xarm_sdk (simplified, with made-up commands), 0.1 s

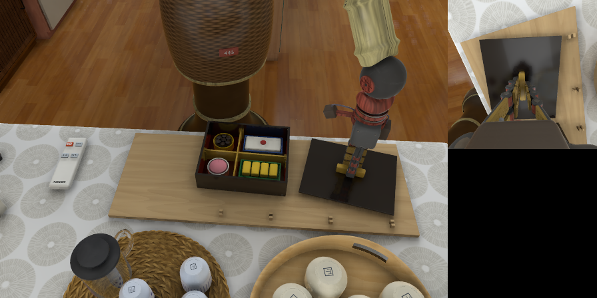R 672 211 48, 0 1 -100, 87 -50 0, 13. Camera 1172 -174 792, -64 9 -76, 19 98 -4
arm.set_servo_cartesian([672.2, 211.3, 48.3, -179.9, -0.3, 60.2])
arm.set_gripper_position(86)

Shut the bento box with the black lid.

arm.set_servo_cartesian([672.6, 211.1, 60.0, -179.9, -0.2, 60.2])
arm.set_gripper_position(58)
